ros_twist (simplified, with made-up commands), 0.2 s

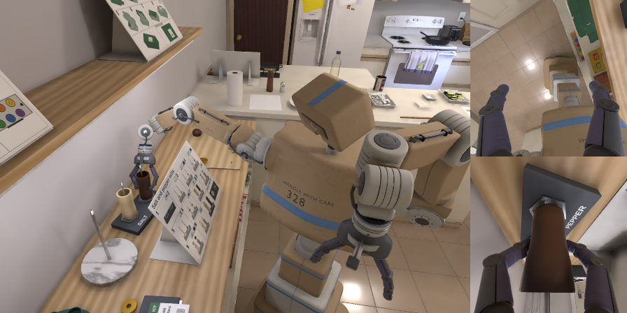R 224 -702 99, 46 26 -85, -49 87 0, 46, tips 0 -32 146, 0 31 146. L 378 157 374, 0 0 -100, 0 -100 0, 126, tips 0 75 146, 0 -74 147. Base. Camera 800 150 902, -69 -46 -56, -55 83 1

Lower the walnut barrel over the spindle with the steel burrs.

right_twist: {linear: {x: -0.016, y: -0.012, z: 0.005}, angular: {x: 0.00, y: 0.00, z: 0.02}}
right_gripper: {position: 0.055}
right_thumb: {thumb_x: 0.000, thumb_y: -0.034, thumb_z: 0.002}
right_index: {index_x: 0.000, index_y: 0.038, index_z: 0.001}
left_twist: {linear: {x: 0.000, y: 0.002, z: 0.000}, angular: {x: 0.00, y: 0.00, z: 0.00}}
left_gripper: {position: 0.126}
left_thumb: {thumb_x: 0.000, thumb_y: 0.000, thumb_z: 0.000}
left_index: {index_x: 0.000, index_y: 0.000, index_z: 0.000}
cmd_vel: {linear: {x: 0.000, y: 0.000}, angular: {z: 0.00}}
